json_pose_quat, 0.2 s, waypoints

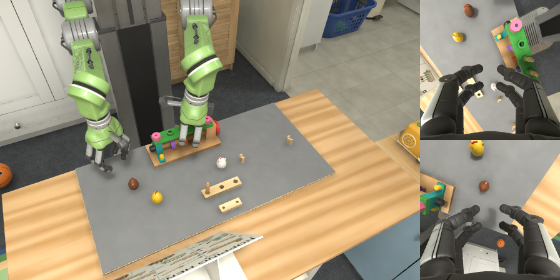R 495 -239 129, 0 0 -100, 44 -90 0, 34, tips 18 -25 147, 18 25 147, -18 25 147, -18 -24 146. L 549 -23 177, -9 -12 -99, -89 45 2, 24, tips 18 20 147, 18 -20 147, -18 -20 147, -18 20 147. Base. Camera 1131 -249 869, -59 30 -75, 43 90 2
{"right": {"position": [0.495, -0.239, 0.129], "rotation": [0.001, -0.975, -0.224, 0.000], "gripper": 0.034, "thumb": [0.018, -0.025, 0.147], "index": [0.018, 0.025, 0.147], "middle": [-0.018, 0.025, 0.147], "ring": [-0.018, -0.024, 0.146]}, "left": {"position": [0.549, -0.023, 0.177], "rotation": [0.068, 0.521, -0.850, 0.028], "gripper": 0.024, "thumb": [0.018, 0.020, 0.147], "index": [0.018, -0.020, 0.147], "middle": [-0.018, -0.020, 0.147], "ring": [-0.018, 0.020, 0.147]}, "base": [0.000, 0.000, 0.000]}

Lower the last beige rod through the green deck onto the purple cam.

{"right": {"position": [0.495, -0.240, 0.129], "thumb": [0.018, -0.026, 0.147], "index": [0.018, 0.025, 0.146]}, "left": {"position": [0.598, -0.026, 0.175], "rotation": [0.080, 0.618, -0.780, 0.061], "index": [0.018, -0.021, 0.147], "ring": [-0.018, 0.021, 0.147]}}
